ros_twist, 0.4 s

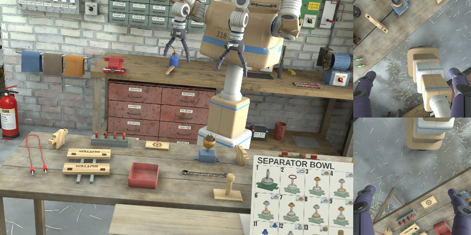R 380 -154 370, 0 0 -100, 0 100 0, 126, tips 0 -74 146, 0 74 147. L 375 165 372, 0 0 -100, 0 -100 0, 126, tips 0 75 146, 0 -74 147. Base. Camera 1928 948 812, -76 -52 -38, -59 80 9

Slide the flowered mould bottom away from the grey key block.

right_twist: {linear: {x: -0.002, y: 0.001, z: 0.001}, angular: {x: 0.00, y: 0.00, z: 0.00}}
right_gripper: {position: 0.126}
right_thumb: {thumb_x: 0.000, thumb_y: 0.000, thumb_z: 0.000}
right_index: {index_x: 0.000, index_y: 0.000, index_z: 0.000}
left_twist: {linear: {x: -0.002, y: 0.001, z: 0.001}, angular: {x: 0.00, y: 0.00, z: 0.00}}
left_gripper: {position: 0.126}
left_thumb: {thumb_x: 0.000, thumb_y: 0.000, thumb_z: 0.000}
left_index: {index_x: 0.000, index_y: 0.000, index_z: 0.000}
cmd_vel: {linear: {x: 0.142, y: -0.147}, angular: {z: 0.308}}
